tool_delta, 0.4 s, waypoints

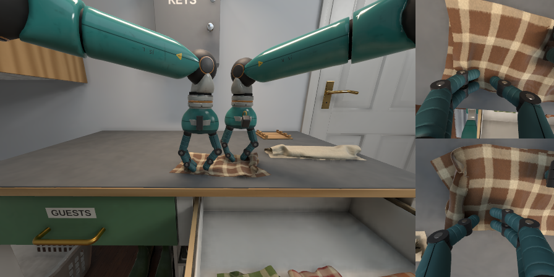R 91 168 424, -3 100 0, -100 -3 0, 17, tips 0 -17 145, 12 16 147, -12 16 147. L -21 167 361, -2 100 1, 100 2 2, 16, tips 0 17 146, 12 -16 147, -12 -16 147. Base. Head 0 15. Camera 363, 0 26 97, 100 0 0

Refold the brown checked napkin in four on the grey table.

R500495501500500500515t500491501i500508500m500506500 L500494502500500500515t500509500i500493500m500492500 E499500
